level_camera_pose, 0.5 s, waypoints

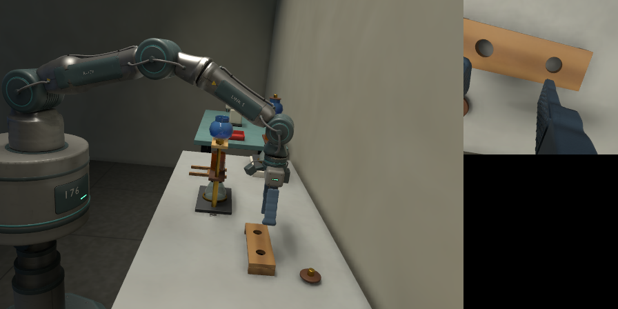R 148 440 929, -1 100 3, 4 -3 100, 70. Base. Camera 557, 3 29 96, 100 -10 0
R537610482499600503504497600070 B500500500

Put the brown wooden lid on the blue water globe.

R537620477499600503499497600070
